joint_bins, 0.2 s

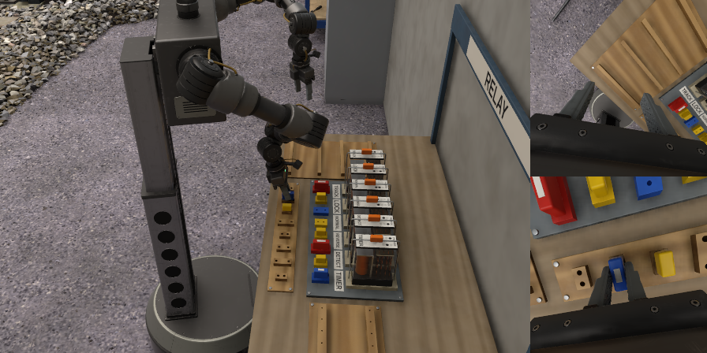R joints 58 -4 -124 92 -69 -50 26, 338 -44 32, 30 -7 -95, -21 -98 0, 20. L joints 94 42 -112 120 -72 -13 8, 454 291 267, 9 4 -99, 38 -93 0, 71. Torso joints 903. Base. Camera 102 -1559 1255, 8 80 -60, 99 -12 -3

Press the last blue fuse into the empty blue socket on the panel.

128 128 128 128 128 128 128 18 128 128 128 128 128 128 128 164 128 128 128 128
